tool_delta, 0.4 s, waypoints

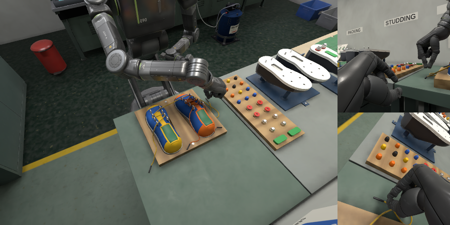R 167 558 513, -3 100 8, 94 0 34, 0, tips 14 38 124, 18 49 125, 6 43 69, -10 41 61, -22 40 55. L 115 587 681, 32 43 -85, -71 70 9, 4, tips 15 -33 124, 16 -60 125, 6 -44 75, -10 -40 66, -21 -39 59. Base. Camera 604, -3 80 61, 100 4 0

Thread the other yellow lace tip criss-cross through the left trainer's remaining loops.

R498500528499500509500t501505499i501502500m500500501r500500500l501500501 L500500500500500500501t500500500i500500500m500500500l500500500 B500500500
